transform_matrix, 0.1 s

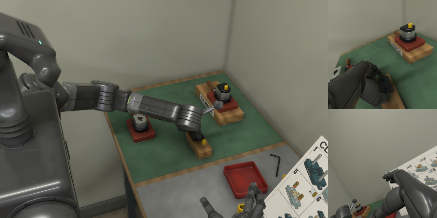R 395 -124 279, 33 93 -13, 89 -27 36, 96, tips 15 -12 123, 21 106 124, 4 106 125, -13 107 122, -28 104 102. L 515 311 47, 31 0 -95, 0 -100 0, 29, tips 16 -16 124, 15 -78 125, 6 -43 69, -9 -40 61, -21 -40 55. Base. Camera 86 -552 955, 26 72 -64, 94 -33 0
right matrix: -0.301 0.893 0.335 0.395 0.241 -0.269 0.933 -0.124 0.923 0.361 -0.134 0.279; gripper: 0.096; thumb: 0.015 -0.012 0.123; index: 0.021 0.106 0.124; middle: 0.004 0.106 0.125; ring: -0.013 0.107 0.122; little: -0.028 0.104 0.102
left matrix: 0.949 0.005 0.314 0.515 0.006 -1.000 -0.001 0.311 0.314 0.003 -0.949 0.047; gripper: 0.029; thumb: 0.016 -0.016 0.124; index: 0.015 -0.078 0.125; middle: 0.006 -0.043 0.069; ring: -0.009 -0.040 0.061; little: -0.021 -0.040 0.055
base: 0.000 0.000 0.000

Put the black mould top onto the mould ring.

right matrix: -0.300 0.893 0.335 0.395 0.241 -0.269 0.933 -0.124 0.923 0.360 -0.135 0.279
left matrix: 0.950 0.005 0.313 0.515 0.005 -1.000 0.000 0.311 0.313 0.002 -0.950 0.045; gripper: 0.014; thumb: 0.017 -0.035 0.121; index: 0.017 -0.061 0.122; middle: 0.006 -0.043 0.067; ring: -0.010 -0.040 0.058; little: -0.020 -0.040 0.053
